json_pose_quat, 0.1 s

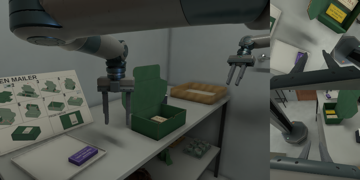R 488 -438 961, -3 58 -82, 100 -3 -6, 36. L 601 244 882, 0 -1 -100, -67 -75 1, 67. Base. Camera 55 605 1161, 75 -61 -24, -63 -78 1
{"right": {"position": [0.488, -0.438, 0.961], "rotation": [0.232, -0.691, -0.655, -0.197], "gripper": 0.036}, "left": {"position": [0.601, 0.244, 0.882], "rotation": [0.004, 0.935, -0.356, 0.002], "gripper": 0.067}, "base": [0.000, 0.000, 0.000]}

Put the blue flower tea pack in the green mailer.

{"left": {"position": [0.616, 0.303, 0.878], "rotation": [0.001, 0.890, -0.455, 0.004]}}
